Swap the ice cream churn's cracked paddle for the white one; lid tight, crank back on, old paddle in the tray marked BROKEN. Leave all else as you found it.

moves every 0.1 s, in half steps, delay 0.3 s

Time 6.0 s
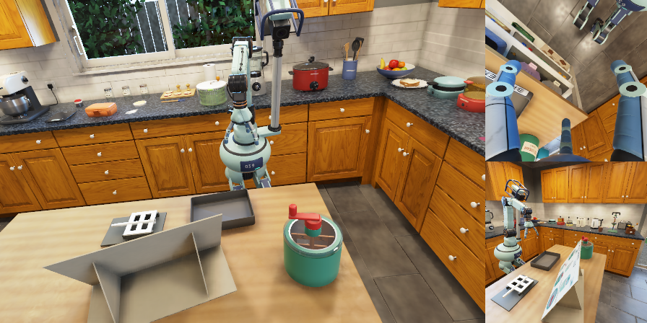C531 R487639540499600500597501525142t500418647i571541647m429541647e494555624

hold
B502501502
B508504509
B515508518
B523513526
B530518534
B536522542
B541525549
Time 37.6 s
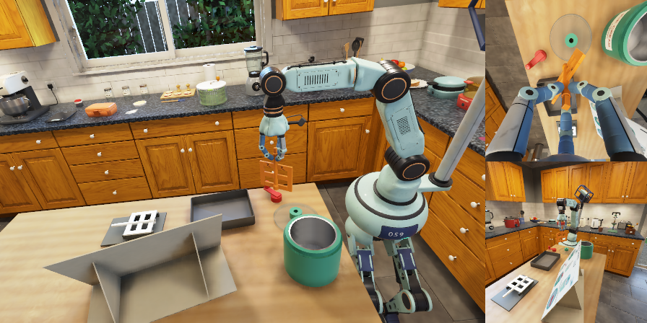C531 R515618456500600499450500414009t500488646i510506646m489506646e601565461

B499500501
B494501506
B485502515
B474503526
B464504536
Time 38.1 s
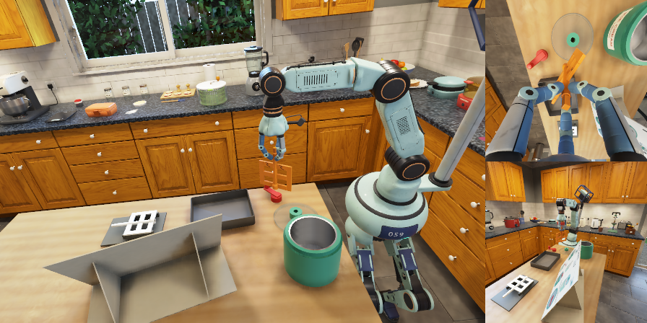C531 R515618456500600500450500413009t500488646i510506646m489506646e601565462

B455505545
B447506553
B442506559
B437506564
B435505566
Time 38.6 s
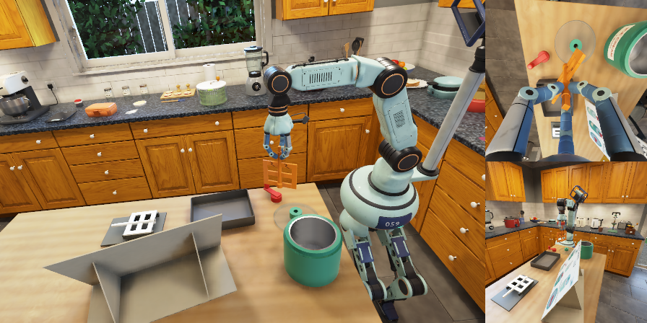C531 R520618458500600500462500408009t500488646i510506646m489506646e604565472

B434505567
B436505565
R501500497 B439506562
B445506557
B450505551
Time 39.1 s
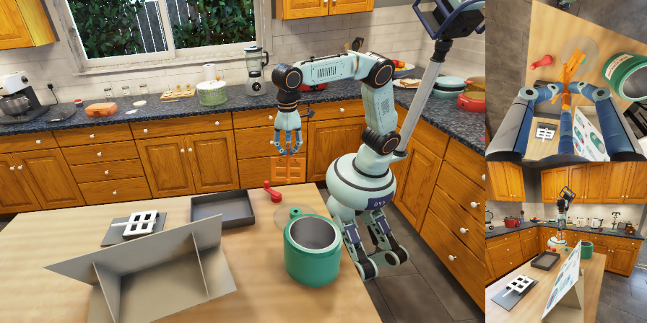C531 R528618465500600500485500401009t500488646i510506646m489506646e607565498

B458504543
B467504534
B477503523
Rt500511494i488491492 B487502513
B495500505
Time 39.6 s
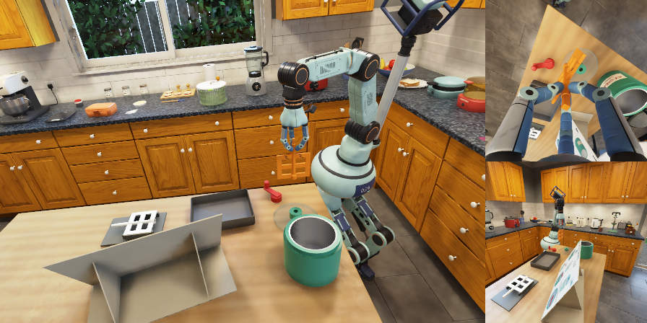C531 R534618471500600500506500400009t500488646i510506646m489506646e603565522

B496498503
B491496507
B483494513
B477491518
B471489523
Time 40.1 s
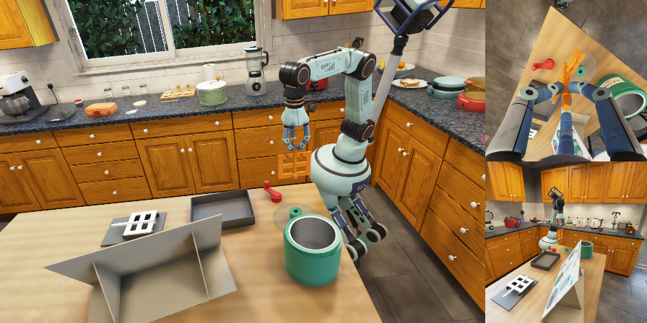C531 R534618471500600500510500400009t500488646i511506646m489506646e601565525

B467487527
B462484531
B458482534
B454481536
B450479540
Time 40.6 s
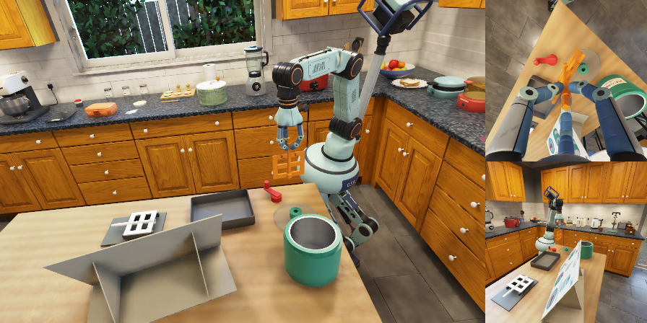C531 R527617472500600500519500402009t500488646i511506646m489506646e589565532

B446477544
B443476546
B441475548
B438473550
B437472551
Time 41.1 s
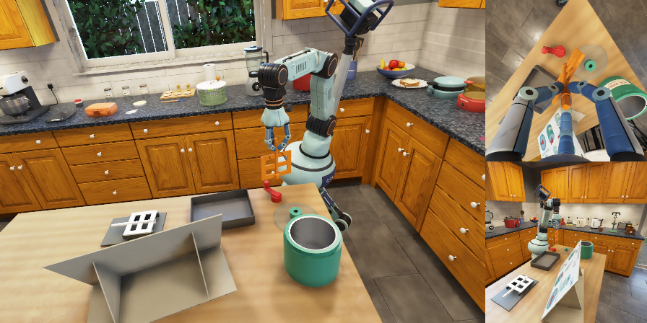C531 R515618473500600500534500406009t500488646i511506646m489506646e567565542

B434471554
R497500499 B433471554
B433471554
B433471554
B434471554
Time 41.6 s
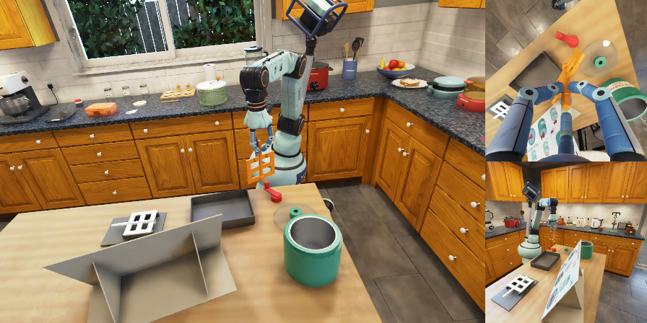C531 R500618472500600500552500414008t500488646i511506646m489506646e537565549

B435471553
B438473550
B440474549
Ri487492492m511492493 B442475547
B444476546
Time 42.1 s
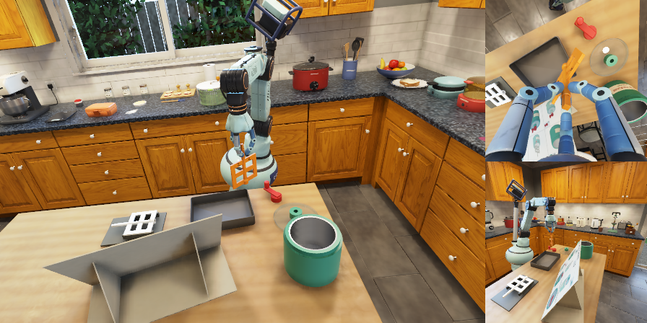C531 R486618467500600500567500425008t500488646i511506646m489506646e512565551

B448478542
B452480539
B456481536
B460483532
B465486528
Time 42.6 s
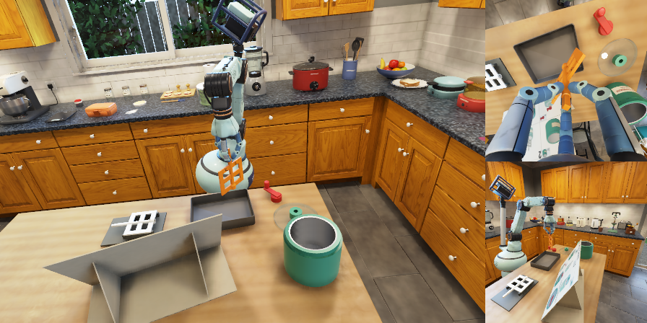C531 R475618461500600500578500438009t500488646i510506646m489506646e485565547

B470488524
B475490520
B481493515
B487495510
B492497506
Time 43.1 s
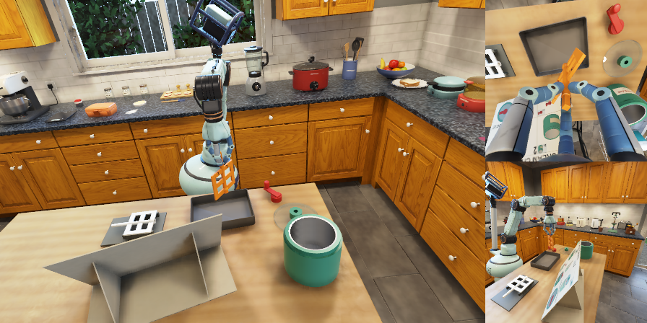C531 R469617456500600500585500447009t500488646i510506646m489506646e468565542

hold
hold
hold
hold
hold
